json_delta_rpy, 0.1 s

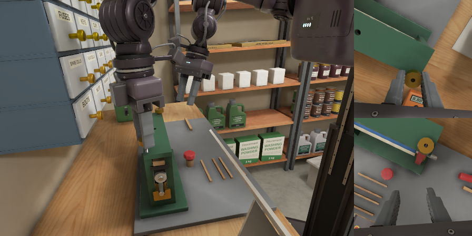R 492 -71 196, 32 12 -94, 50 -87 6, 39. L 616 150 195, 0 1 -100, -37 93 1, 23. Base. Camera 596 495 371, -12 -92 -38, -99 16 -7

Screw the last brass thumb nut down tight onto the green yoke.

{"left": {"position": {"x": -0.1, "y": 0.0, "z": -2.3}, "grip": 0.00}}
